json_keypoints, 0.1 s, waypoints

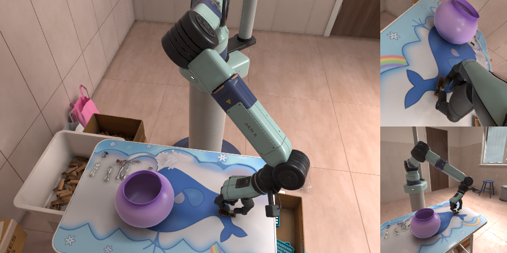R 314 489 16, 8 6 -100, 61 -80 0, 2, tips 18 35 106, 18 59 108, 7 44 72, -10 41 64, -22 40 56. Camera 649 739 802, -40 -54 -74, -81 59 1
{"arm": {"points": [304.6, 482.0, 135.3, 307.6, 497.8, 15.9, 320.7, 480.6, 15.9], "thumb": [18.0, 34.7, 106.3], "index": [18.2, 59.2, 107.8], "middle": [6.7, 43.6, 72.4], "ring": [-9.8, 40.7, 63.5], "little": [-21.5, 39.9, 56.0]}}

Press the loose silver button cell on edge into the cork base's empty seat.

{"arm": {"points": [303.1, 482.9, 135.1, 307.6, 497.9, 15.6, 320.8, 480.6, 15.9], "thumb": [18.0, 34.9, 106.3], "index": [17.8, 59.5, 108.5], "middle": [5.7, 43.6, 74.4], "ring": [-9.8, 40.7, 65.5], "little": [-21.5, 39.9, 58.0]}}
